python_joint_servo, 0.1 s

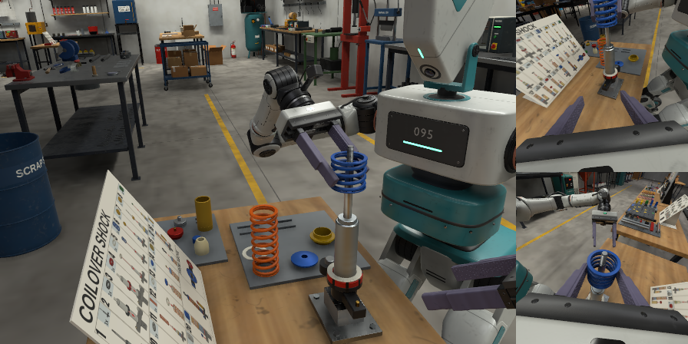R joints 76 31 -42 107 -78 78 -13, 429 23 1059, 5 82 -57, 100 -7 0, 68. L joints 56 72 -42 95 -49 81 -64, 450 256 947, 8 -82 -57, -99 -10 0, 88. Torso joints 238. Base. Camera 984 513 1357, -54 -76 -37, -81 59 -4
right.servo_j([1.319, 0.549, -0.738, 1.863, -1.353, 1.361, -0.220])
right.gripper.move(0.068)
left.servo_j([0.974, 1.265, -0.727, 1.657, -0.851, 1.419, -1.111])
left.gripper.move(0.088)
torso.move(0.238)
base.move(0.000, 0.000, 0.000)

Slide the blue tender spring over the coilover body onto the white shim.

right.servo_j([1.226, 0.583, -0.759, 1.919, -1.395, 1.310, -0.257])
right.gripper.move(0.058)
left.servo_j([0.973, 1.266, -0.727, 1.657, -0.850, 1.419, -1.112])
